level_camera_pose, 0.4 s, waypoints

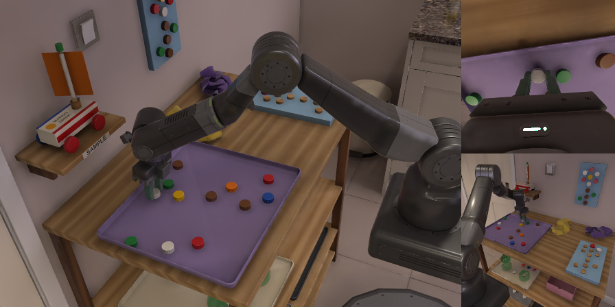R -258 883 992, -11 99 7, 50 0 87, 29. Base. Camera 1750, -3 61 79, 100 6 0
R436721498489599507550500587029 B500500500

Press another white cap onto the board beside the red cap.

R441705502489599507550500587000
